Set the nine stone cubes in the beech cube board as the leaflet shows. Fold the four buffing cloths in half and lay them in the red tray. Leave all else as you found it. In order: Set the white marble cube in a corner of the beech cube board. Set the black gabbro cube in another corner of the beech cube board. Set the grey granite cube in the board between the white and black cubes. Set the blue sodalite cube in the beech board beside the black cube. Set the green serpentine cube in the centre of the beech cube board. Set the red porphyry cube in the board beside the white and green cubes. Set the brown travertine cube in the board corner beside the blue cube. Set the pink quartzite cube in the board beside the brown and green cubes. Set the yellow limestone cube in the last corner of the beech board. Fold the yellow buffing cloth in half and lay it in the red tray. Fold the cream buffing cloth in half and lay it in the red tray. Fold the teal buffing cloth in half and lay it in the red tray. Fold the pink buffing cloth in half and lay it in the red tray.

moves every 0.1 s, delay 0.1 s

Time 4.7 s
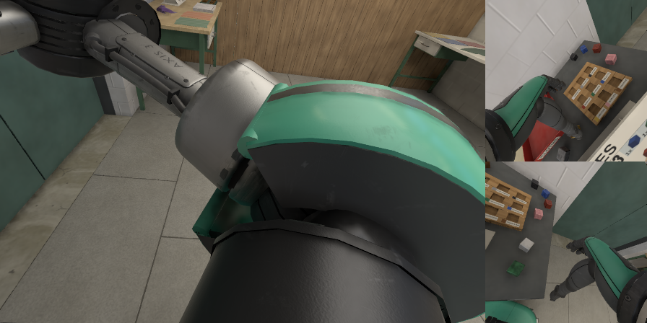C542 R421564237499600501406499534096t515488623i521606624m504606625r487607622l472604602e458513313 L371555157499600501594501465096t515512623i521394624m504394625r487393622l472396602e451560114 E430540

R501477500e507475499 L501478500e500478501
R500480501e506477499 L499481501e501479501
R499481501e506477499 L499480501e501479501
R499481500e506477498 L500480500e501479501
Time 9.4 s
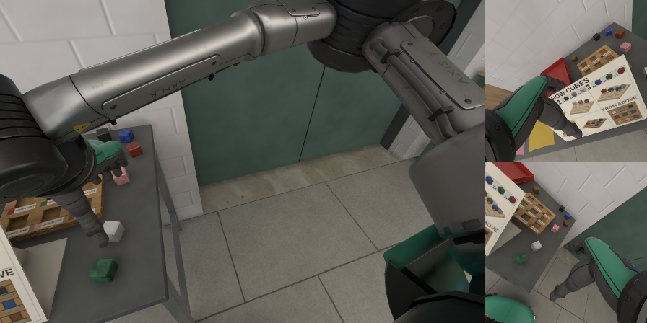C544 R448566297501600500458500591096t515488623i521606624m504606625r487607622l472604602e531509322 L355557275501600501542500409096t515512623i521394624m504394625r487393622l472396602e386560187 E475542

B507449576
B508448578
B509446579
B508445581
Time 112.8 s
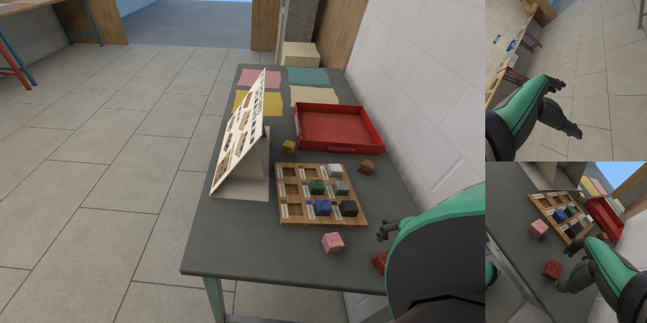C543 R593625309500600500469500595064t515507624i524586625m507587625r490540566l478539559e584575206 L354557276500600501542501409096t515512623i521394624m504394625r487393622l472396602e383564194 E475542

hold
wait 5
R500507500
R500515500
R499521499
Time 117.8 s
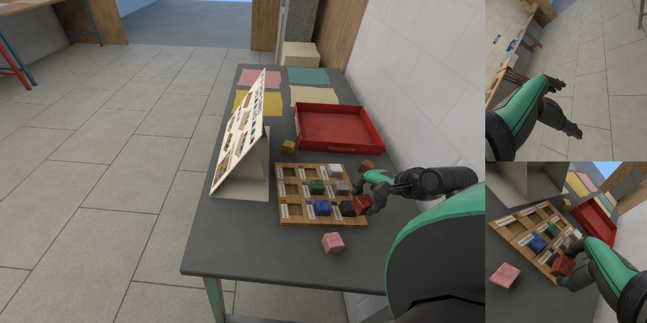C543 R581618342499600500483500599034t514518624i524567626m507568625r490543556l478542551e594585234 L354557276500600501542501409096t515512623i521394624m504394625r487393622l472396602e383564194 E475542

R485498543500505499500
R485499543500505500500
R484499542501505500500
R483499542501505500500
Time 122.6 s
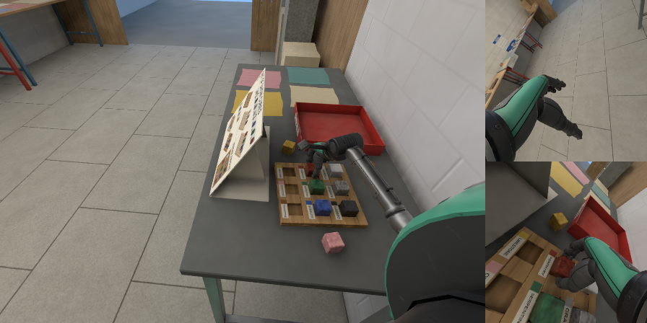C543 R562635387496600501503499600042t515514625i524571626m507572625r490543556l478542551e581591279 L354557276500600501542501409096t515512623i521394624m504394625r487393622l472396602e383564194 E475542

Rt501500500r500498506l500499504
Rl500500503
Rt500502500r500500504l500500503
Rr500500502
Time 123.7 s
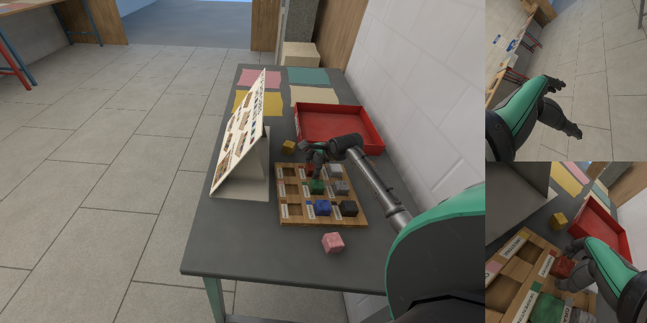C543 R562635387496600501503499600054t515512625i524582626m507581625r490541566l479540559e581591279 L354557276500600501542501409096t515512623i521394624m504394625r487393622l472396602e383564194 E475542

R500471500
R500466500
R508473502500505500500
R518486504499511499500
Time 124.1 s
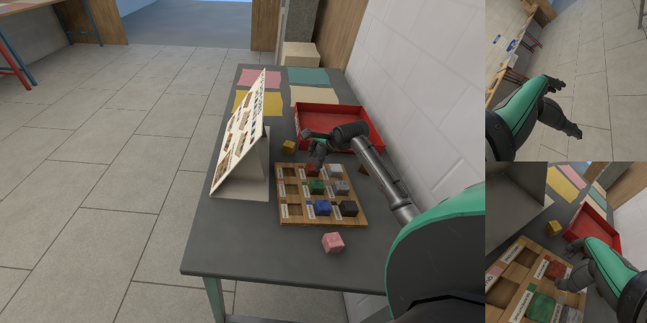C543 R562625387496600502503498600054t515512625i524582626m507581625r490541566l479539560e583589281 L354557276500600501542501409096t515512623i521394624m504394625r487393622l472396602e383564194 E475542

R530494506499513499500
R541496509499513499500
R546497509500514499500
R547498508500514499500
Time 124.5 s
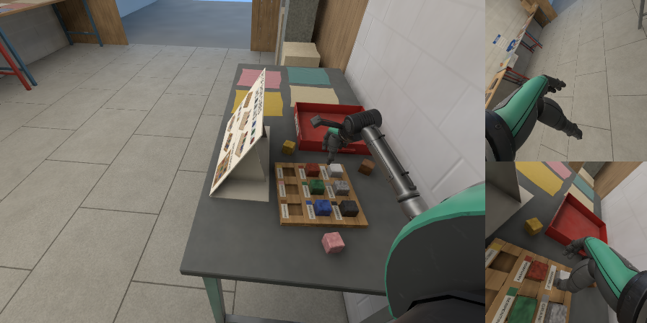C543 R572619389497600501518499598054t515512625i524582626m507581625r490541566l479539560e585587283 L354557276500600501542501409096t515512623i521394624m504394625r487393622l472396602e384564194 E475542

R547500507500514499500
R547500506500514499500
R547502504499514498500
R546503504499513498500
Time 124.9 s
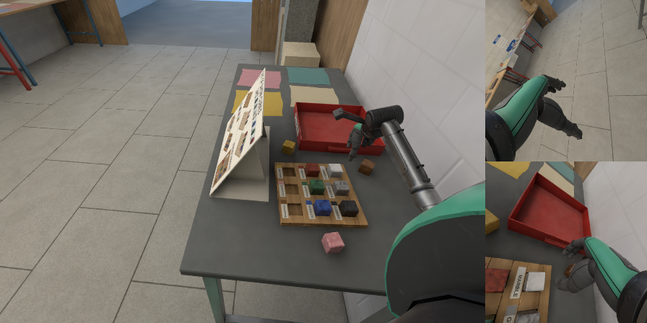C543 R595619393498600501541500591054t515512625i524582626m507581625r490541566l479539560e587584286 L354557276500600501542501409096t515512623i521394624m504394625r487393622l472396602e383564194 E475542

R539504503500513498500
R528507501500513499500
R516510501500509499500
R505512501500504499500
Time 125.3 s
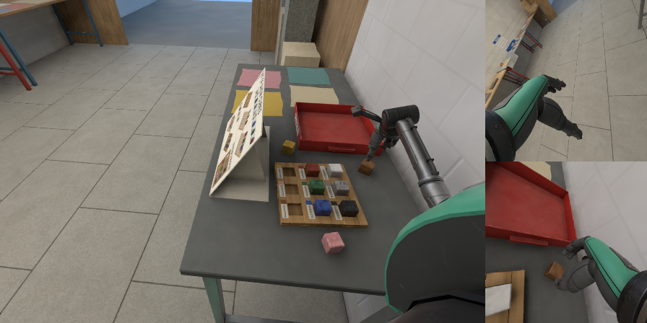C543 R612622394499600500558501581054t515512625i524582626m507581625r490541566l479539560e587580290 L354557276500600501542501409096t515512623i521394624m504394625r487393622l472396602e383564193 E475542

R500509500
hold
hold
hold
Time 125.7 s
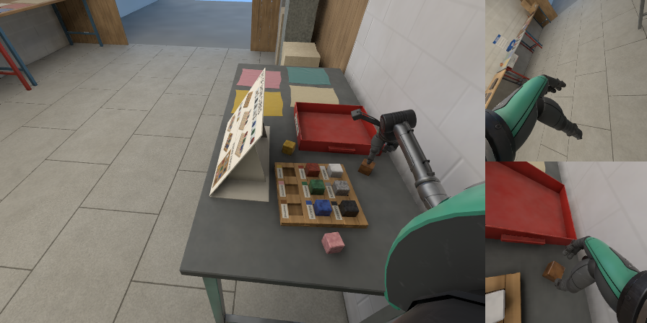C543 R613625394500600500561501579054t515512625i524582626m507581625r490541566l479539560e586581290 L354557276500600501542501409096t515512623i521394624m504394625r487393622l472396602e383564194 E475542

hold
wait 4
R500504500t500496500i500504500m499505500
R500510499t500495500
R500515499501501500500
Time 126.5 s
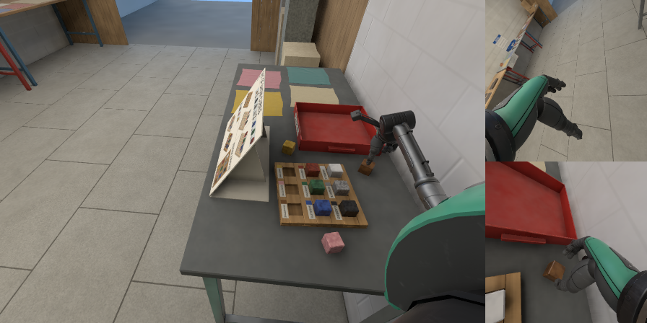C543 R613626394500600500561500579058t515510625i524584626m506583626r490541566l479539560e586581290 L354557276500600501542501409096t515512623i521394624m504394625r487393622l472396602e383564194 E475542

R500518499m500502500
R500518499
R501517499
R500514499
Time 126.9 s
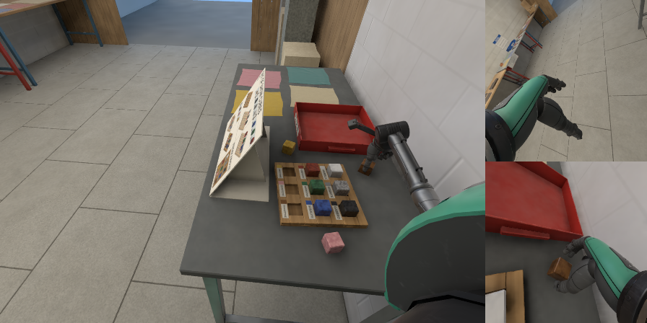C543 R613634394500600500562500579064t515507625i524585626m506586625r490541566l479539560e585582290 L354557276500600501542501409096t515512623i521394624m504394625r487393622l472396602e383564193 E475542

R500510499
hold
R500501500
hold
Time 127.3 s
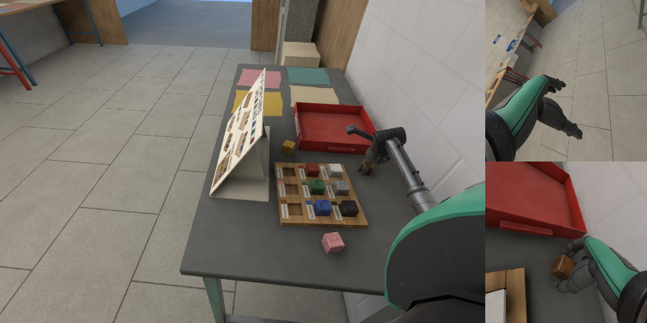C543 R613638394500600500562500579064t515507625i524585626m506586625r490541566l479539560e584583290 L354557276500600501542501409096t515512623i521394624m504394625r487393622l472396602e383564194 E475542

hold
Rt500504500i500497500m500495500
hold
Rt500504500i500497500m500495500
Rt500504500i500496500m500495500
Rt500504500i500496500m500495500
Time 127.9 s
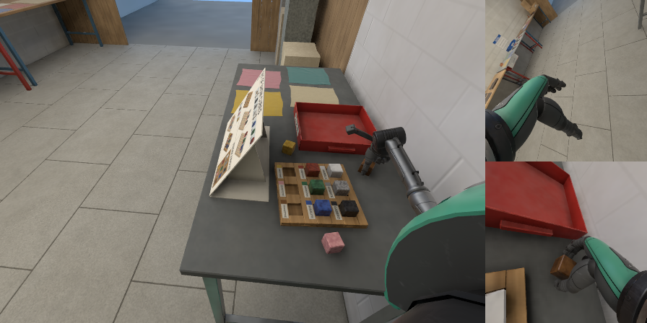C543 R613638394500600500562500579057t515510625i524583626m506582626r490541566l479539560e584583290 L354557276500600501542501409096t515512623i521394624m504394625r487393622l472396602e383564194 E475542

Rt500504500i500495500m500495500
Rt500504500i500494500m500495500
Rt500504500i500494500m500495500
Rt500504500i500493500m500495500
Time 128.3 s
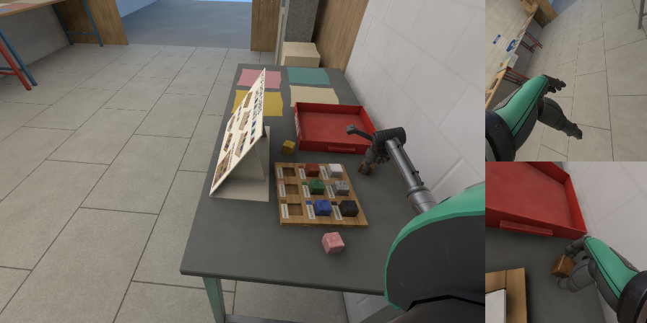C543 R613638394500600500562500579046t515515625i524577626m506575626r490541566l479539560e584583290 L354557276500600501542501409096t515512623i521394624m504394625r487393622l472396602e383564194 E475542

Rt500505500i500493500m500495500
Rt500505500i500493500m500495500
Rt500502499i500497499m500499499
Rt501512498i499493498m500495498r500500498l500501498
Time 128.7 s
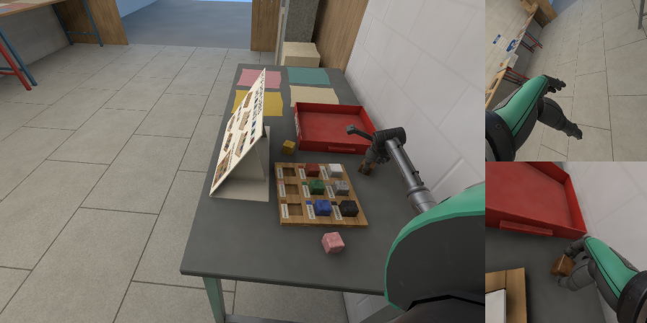C543 R613638394500600500562500579037t515518625i524570626m506570626r490541566l479539560e584583290 L354557276500600501542501409096t515512623i521394624m504394625r487393622l472396602e383564194 E475542

Rt502524494i498489496m500490496r500500497l501500497
Rt503530492i498486496m500487495l501500497
Ri498486496r500500497l501501497
Rt503529492i498484496m499486495r500500497l501500497
Rl500500498
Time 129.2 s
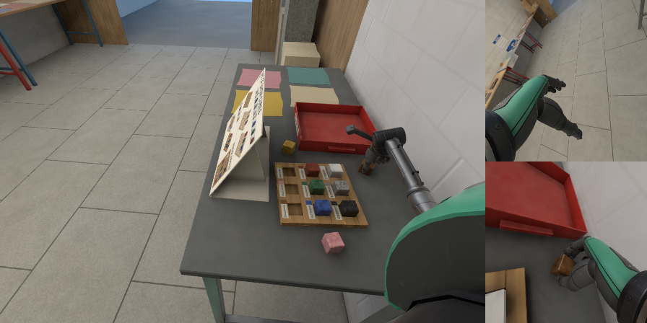C543 R613638393500600500562500579034t515520624i524569625m506569625r490540563l479539557e584583290 L354557276500600501542501409096t515512623i521394624m504394625r487393622l472396602e383564193 E475542

Rr500500497l500500498
hold
Rr499500497l500501498
R500492500
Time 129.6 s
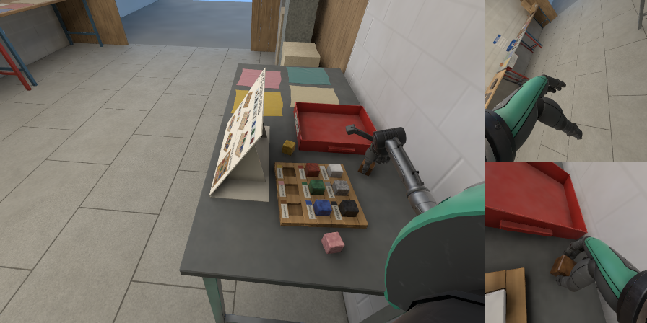C543 R613638394500600500562500579034t515520624i524569626m506569625r491540560l479540554e584583290 L354557276500600501542501409096t515512623i521394624m504394625r487393622l472396602e383564193 E475542

R500480500
R500470500m500487496r500501498l500501499
R499466499
R493468495500498500500
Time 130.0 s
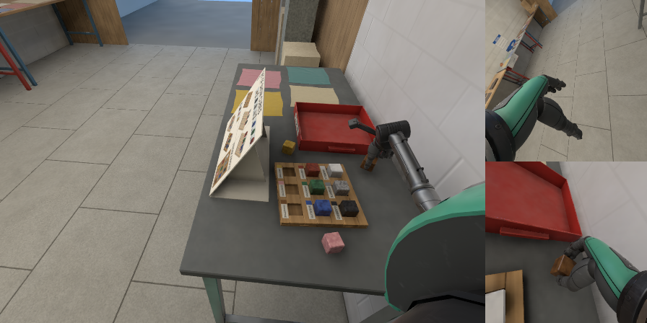C543 R613631393500600500562500579034t515520624i523569626m506569625r490540558l478541552e585582289 L354557276500600501542501409096t515512623i521394624m504394625r487393622l472396602e383564193 E475542

R481475487500494500500m500487495r500502499l500501499
R470484479500491500500
R464489474500491500500
R461493473499491500500
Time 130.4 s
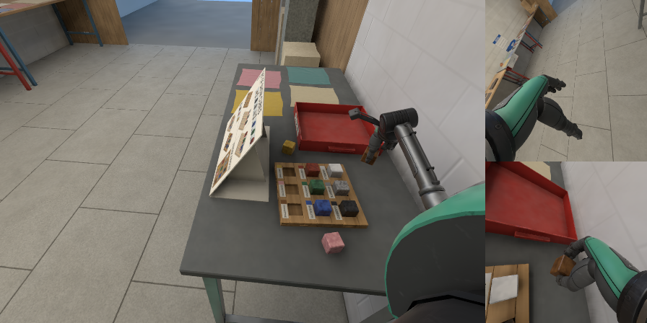C543 R608620390500600501557499582034t515520624i524569626m506569625r490542556l478542551e588584283 L354557276500600501542501409096t515512623i521394624m504394625r487393622l472396602e383564193 E475542

R462497474499491500500
R464499475500491501500e501508476
R466500475500491501500
R466499475499491501500
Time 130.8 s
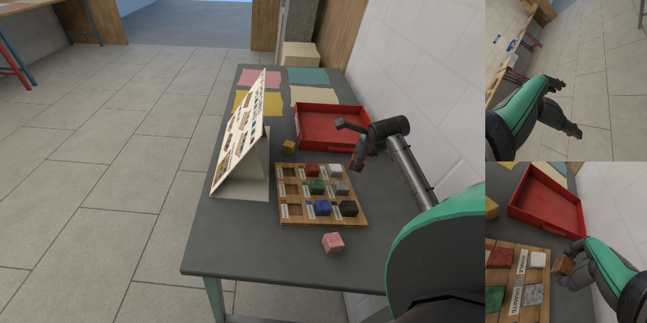C543 R592618379501600501546498589034t515520624i524569626m506569625r490543556l478542551e588589272 L354557276500600501542501409096t515512623i521394624m504394625r487393622l472396602e383564194 E475542

R465500474499491501500
R464499475500491500500
R465499475500491500500
R465499476500491501500
